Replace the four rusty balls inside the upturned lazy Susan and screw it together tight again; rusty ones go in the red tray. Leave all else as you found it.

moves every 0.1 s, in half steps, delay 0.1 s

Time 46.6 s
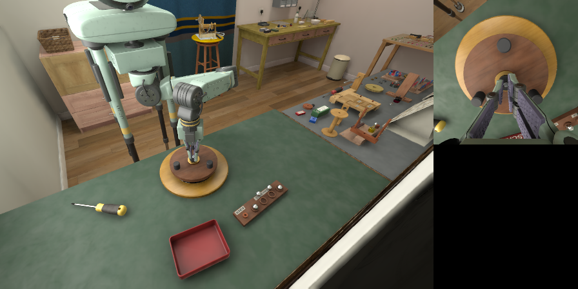C542 R477628382500600500600500507008e510587464

R499502498500400500500
R499500498500396500500
R499500498501394502500
R499500498498394501500e486456512
R499500498500394500500
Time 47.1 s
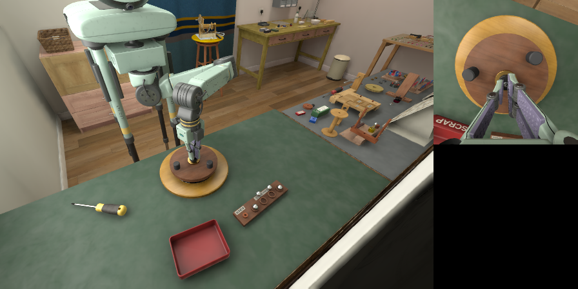C542 R478628382500600500557500582007e508577466

R499500498500396500500e490470506
R500500500500394500500e497490503
R500500500498396501500e500500504
R500500500498394501500e501504502
R499500498500396500500e502504499
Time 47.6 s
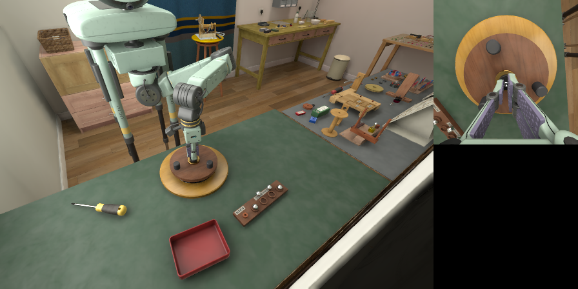C542 R478628382500600500463500593007e506570467

R499500498501398502500e502504499
R500500500498396501500e496494502
R500500500498394501500e499500503
R500500500500396500500e500500500
R499500498500396500500e504508498
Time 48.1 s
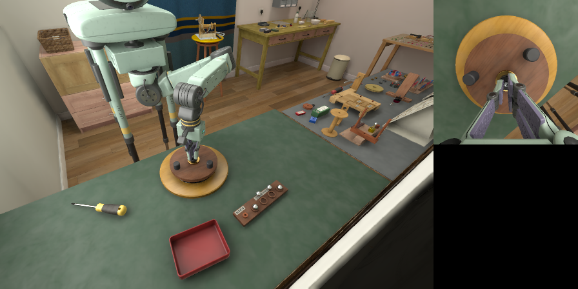C542 R478628382500600500402500521007e506570468

R499500498500396500500e500498500
R499500498498394501500e503508501
R500500500498396501500
R499500498500396500500e500498500
R499500498500394500500e499498498
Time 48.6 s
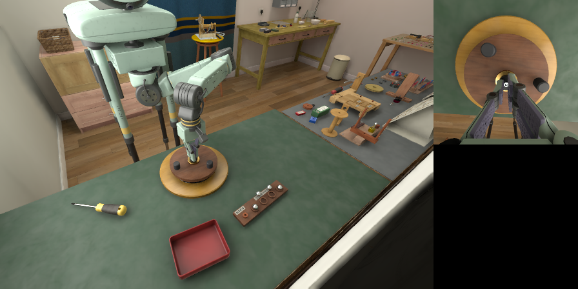C542 R478628382500600500427500431007e506570468

R499500498500396500500e504508498
R499500498500396500500e500500500
R499500498500394500500e502504499
R499500498500392500500e499498498
R499500498500406500500
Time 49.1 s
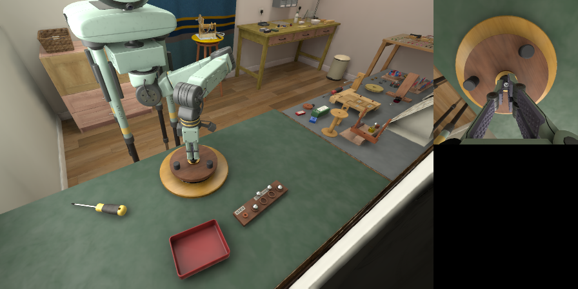C542 R478628382500600500516500401007e506571468

R499500498500426500500
R499500498500450500500
R500500500500476500500
hold
hold
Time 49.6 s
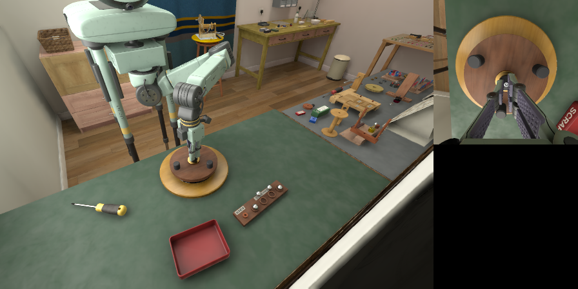C542 R477628382500600500568500427007e504566468

R500500500500502500513
hold
hold
hold
hold
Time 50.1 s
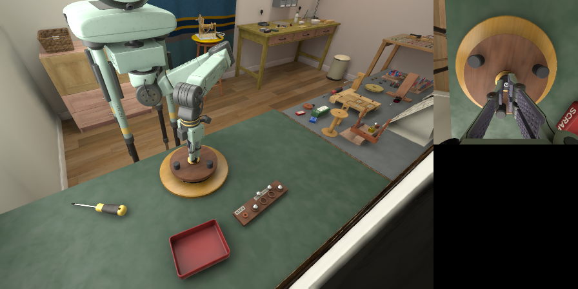C542 R477628382500600500568500427007e504566468

hold
R501500497
hold
R501500497500504500500
R500498500498524501500
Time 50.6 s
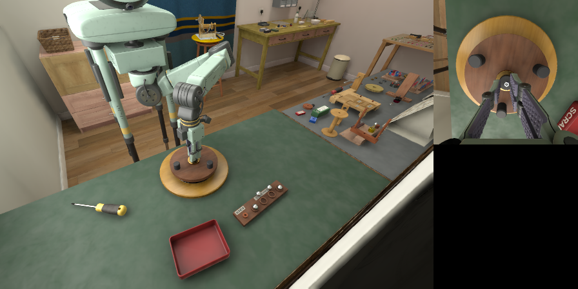C542 R477628382500600500568500427020e504566468

R500494500498548501500
R501496502500574500500e516536496
R501498502499594498500
R500502500499604498500
R502500499500606500500
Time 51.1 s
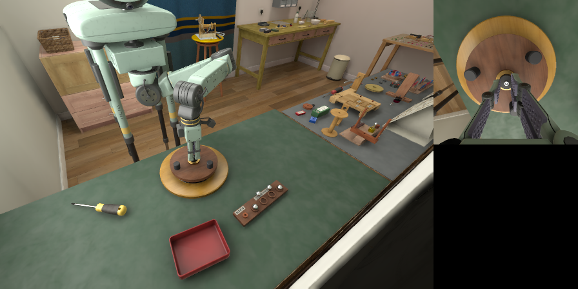C542 R478627382500600499522500403020e507573468

R502500499502606499500e514544486
R502500499500604500500e510538487
R499500498500604500500e502504499
R500500500499604498500
R500500500499604498500e498494501
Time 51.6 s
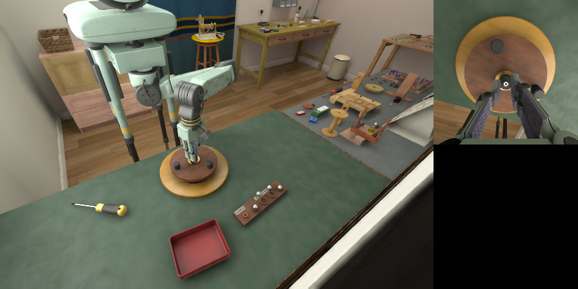C542 R478627382500600500431500427020e509581465

R501502497500604500500
R502500499500606500500e498494501
R500500500500604500500e499494503
R500500500500606500500e501500502
R499500498500606500500e500498500
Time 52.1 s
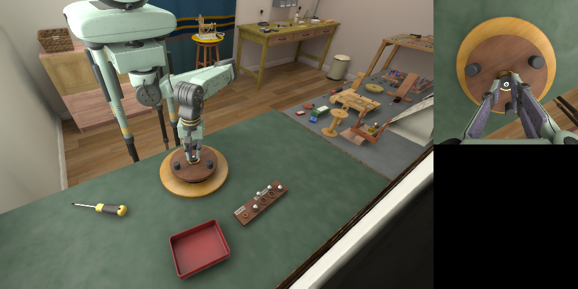C542 R478627382500600500401500515020e509580465

R499500498500606500500
R500500500500606500500e498494501
R500500500500606500500
R500500500500604500500e503510497
R497500499500604500500e500496500
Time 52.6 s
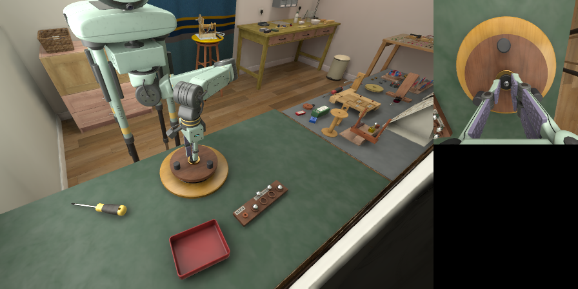C542 R478627382500600500459500591020e509581465

R498500501500606500500
R498500501500604500500e499494503
R500502500500604500500e499496503
R500500500500604500500e499494503
R498500501500604500500e500500500
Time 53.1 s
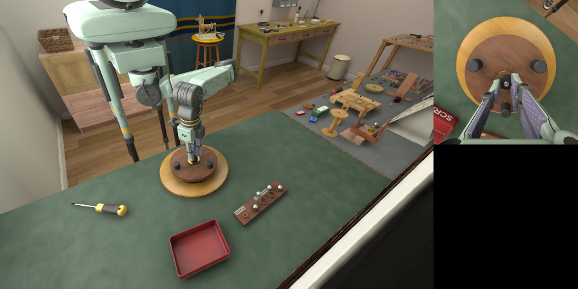C542 R478627382500600500552500586020e509581465

R500500500500606500500
R500500500500602500500
R500502500500584500500
R498504501500562500500e504516498
R500504500500534500500
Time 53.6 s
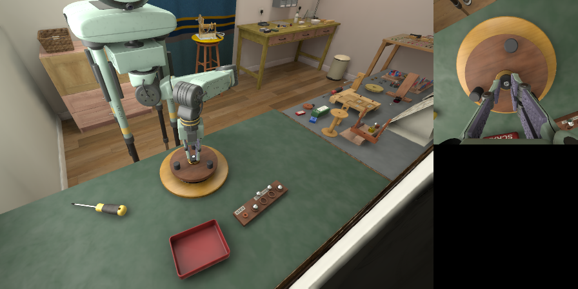C542 R477627382500600500599500511020e510586463

R500502500500512500500
hold
hold
R500500500500500500500
R500500500500500500488
hold
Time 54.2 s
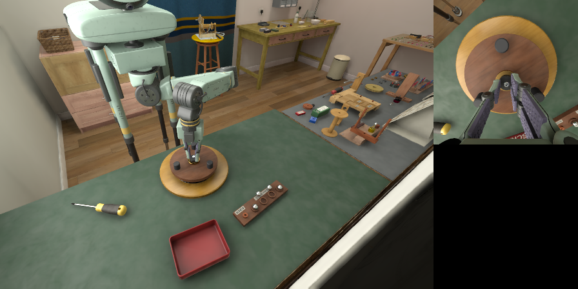C542 R477628382500600500600500495020e511587463

hold
hold
hold
hold
R498500501500496500500
R500500500500476500500
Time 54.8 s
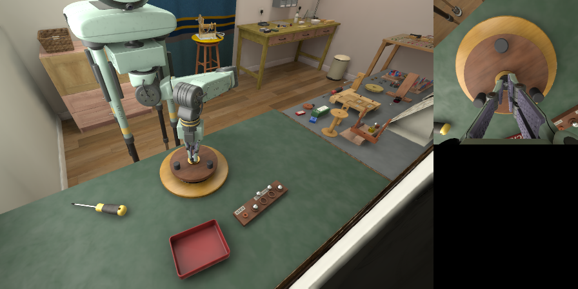C542 R477628382500600500600500495008e511587463

R500500500500452500500
R500500500500426500500
R500500500500404500500
R500500500500398500500
R500500500500396500500
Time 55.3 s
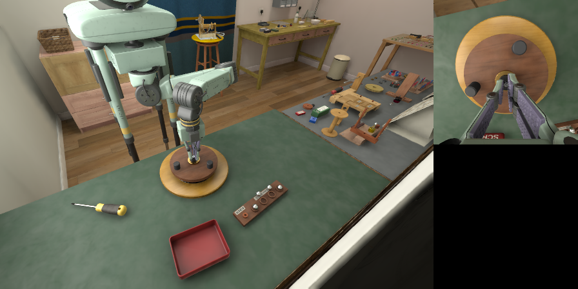C542 R478628382500600500589500546008e509582465

R500500500500394500500
R500500500500396500500
R500500500501394502500
R500500500501394502500e493482505
R500500500500396500500e495488504
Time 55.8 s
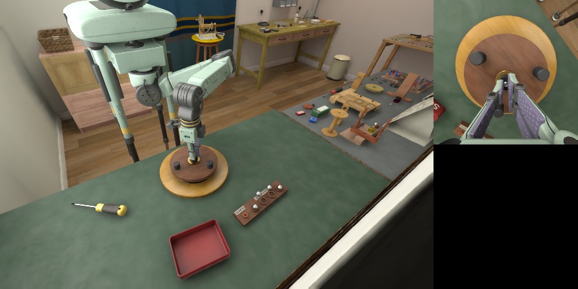C542 R478628382500600500511500599008e506572467

R500500500500394500500e499496503
R500500500500396500500e501500502
R500500500500396500500e503504501
R500500500500396500500e501500502
R500500500500394500500e501502502
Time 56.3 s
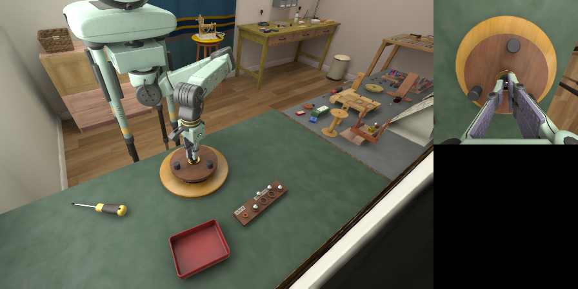C542 R478628382500600500425500566008e506570468

R500500500500396500500e501502502
R500500500500394500500e497494503
R498500501500394500500e500500500
R498498501500394500500e499498503
R498498501500394500500e502504499
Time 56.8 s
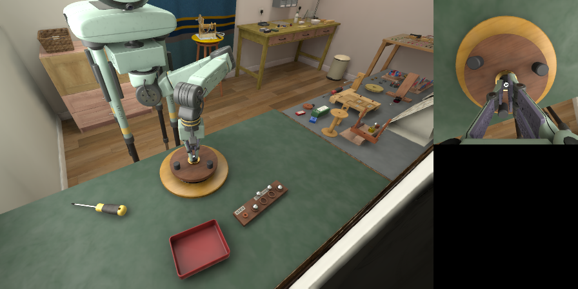C542 R478628382500600500403500474008e506570468

R498498501500394500500e501500502
R498498501500398500500e501500502
R498496501500396500500e499496503
R498496501500396500500e502504499
R498496501500394500500e500498500
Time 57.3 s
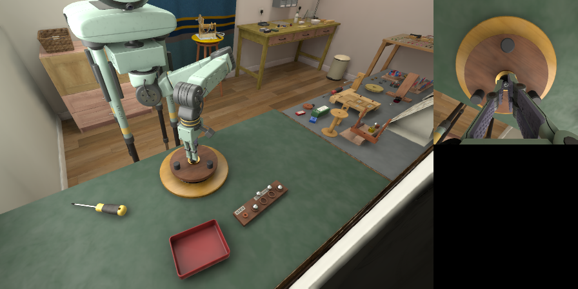C542 R478628382500600500467500406008e506570468

R498496501500394500500e501500502
R498494501500400500500e496490500
R500494500500416500500
R500496500500434500500
R500496500500462500500
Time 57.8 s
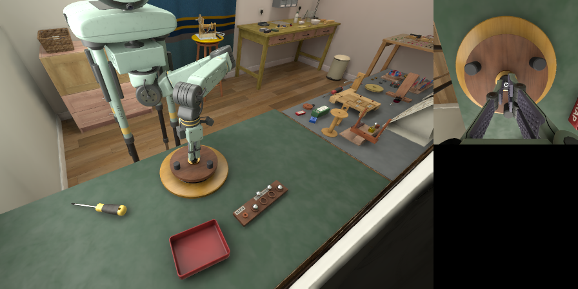C542 R478628382500600500555500416008e505568468

hold
hold
R500496500500502500512
hold
hold
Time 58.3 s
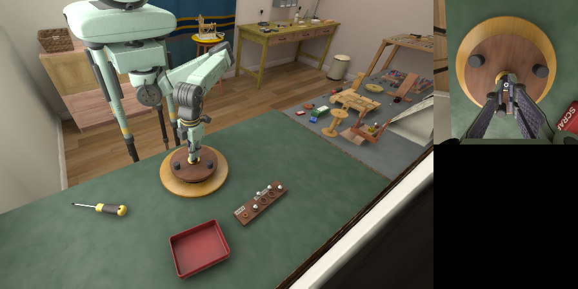C542 R477628382500600500568500426008e504566468

hold
R502498499498504501500
R500498500500524500500
R500500500500548500500
R500500500500574500500
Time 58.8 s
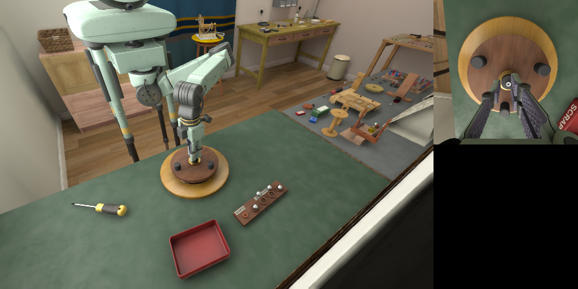C542 R477627382500600500562500421020e504567468

R500500500500594500500
R500502500500604500500e518548491
R500502500500604500500
R503500501500606500500
R502500499499606498500
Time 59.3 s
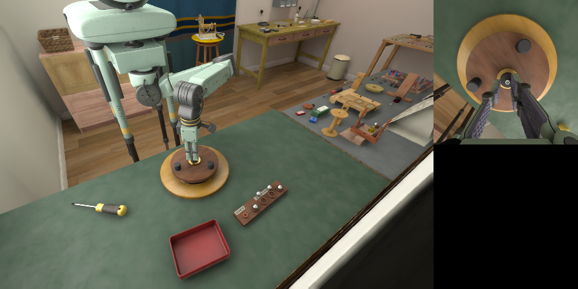C542 R478627382500600500483500401020e508577466

R500500500499606498500e503510497
R500500500500604500500
R500500500500606500500e498492501
R501500497500604500500e498492501
R500500500500604500500e498494501
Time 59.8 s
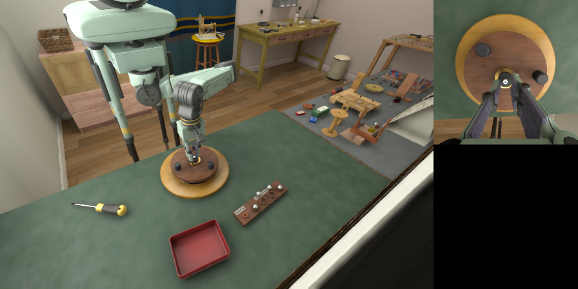C542 R478627382500600500409500459020e509581465

R499500498500604500500e500500500
R502500499500606500500e501504497
R500500500500606500500e499498498
R499500498500606500500e502504499
R499500498500606500500e498492501
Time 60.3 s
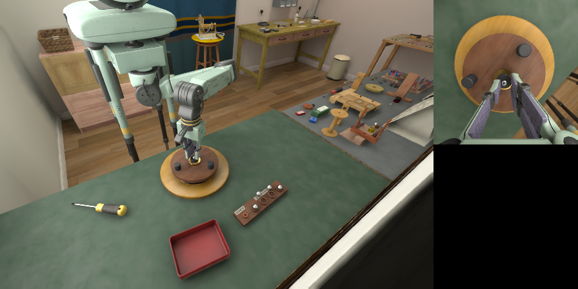C542 R478627382500600500414500552020e509581465

R499500498500604500500e501498502
R500500500500606500500e500498500
R498500501500604500500e501500502
R498500501500606500500
R500500500500604500500e501502502
